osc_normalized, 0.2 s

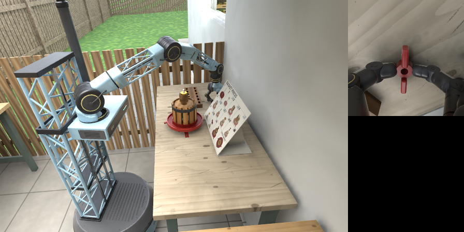R 734 565 8, 2 -1 -100, 89 -45 3, 22, tips 0 -27 158, 30 109 168, 0 19 160, -30 110 168. Base. Camera 641 -891 829, -14 83 -54, 99 12 -6

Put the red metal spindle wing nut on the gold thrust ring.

[-0.002, 0.000, 0.005, 0.000, 0.000, 0.000, 0.90, 0.000, 0.000, 0.000, 0.000, -0.023, 0.014, 0.000, 0.000, 0.000, 0.000, -0.020, 0.014, 0.000, 0.000, 0.000]
